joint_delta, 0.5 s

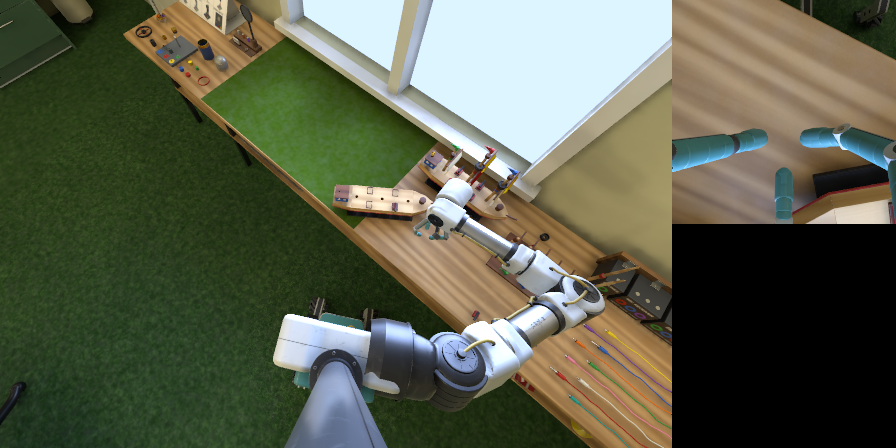R joints 60 57 -80 120 70 -86 8, 467 -243 133, -3 0 -100, 58 82 -2, 31, tips 0 -22 199, 19 11 200, -19 11 199. Torso joints 475. Base. Camera 32 3 1194, 35 8 -93, 21 -98 0

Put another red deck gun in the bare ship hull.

R396743492624450630515501t500500500i500500500m500500500 B500500500
